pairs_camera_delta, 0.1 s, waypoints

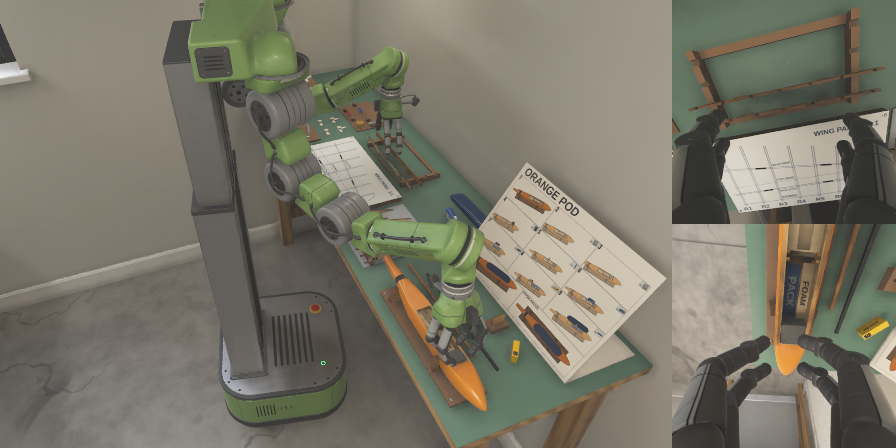R 242 253 1062, 10 86 50, 89 -31 35, 30, tips 18 -22 146, 18 23 146, -18 23 147, -18 -24 147. L 168 -274 1686, 2 76 65, 14 65 -75, 126, tips 18 74 147, 18 -74 147, -18 -74 147, -18 74 147. Base. Camera 998, -2 -76 -65

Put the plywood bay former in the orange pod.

R: position x=+60 y=-40 z=+45 rotation rx=+1.2 ry=-28.2 rz=-16.0 grip=-10 thumb thumb_x=+0 thumb_y=+5 thumb_z=+0 index index_x=+0 index_y=-5 index_z=+0 middle middle_x=+0 middle_y=-5 middle_z=+0 ring ring_x=+0 ring_y=+5 ring_z=+0 | L: position x=+0 y=+0 z=+1 rotation rx=-0.1 ry=+0.0 rz=+0.0 | base forward=+0 left=+0 turn_left=+0.0
